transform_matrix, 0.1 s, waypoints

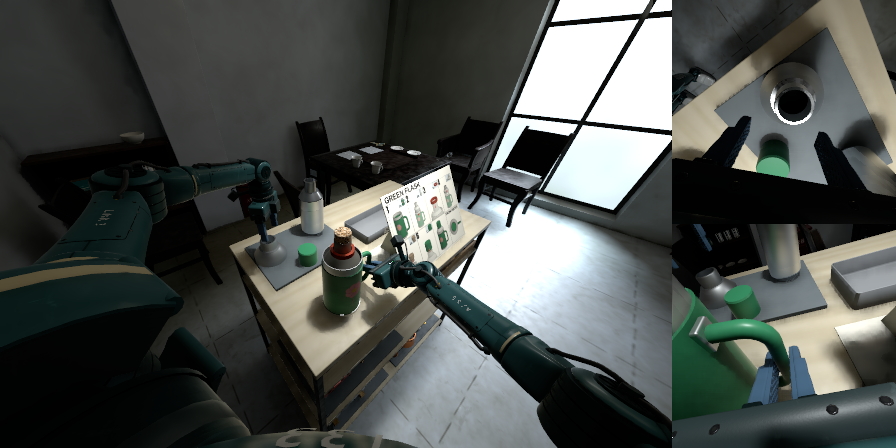R 564 236 947, 26 83 -49, 95 -30 -1, 13. L 483 559 1002, 0 0 -100, 90 43 1, 76. Base. Head 33 35. Camera 103 48 1447, 69 45 -58, 55 -84 0
right matrix: 0.154 0.954 0.257 0.564 0.469 -0.299 0.831 0.236 0.870 -0.007 -0.493 0.947; gripper: 0.013
left matrix: -0.430 0.903 0.005 0.483 0.903 0.430 0.004 0.559 0.002 0.006 -1.000 1.002; gripper: 0.076
base: 0.000 0.000 0.000
head: 0.577 0.613

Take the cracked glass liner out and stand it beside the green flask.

right matrix: 0.154 0.954 0.258 0.563 0.468 -0.301 0.831 0.235 0.870 -0.007 -0.493 0.947; gripper: 0.000
left matrix: -0.284 0.959 0.005 0.482 0.959 0.284 0.003 0.530 0.002 0.006 -1.000 1.027; gripper: 0.075
head: 0.567 0.615
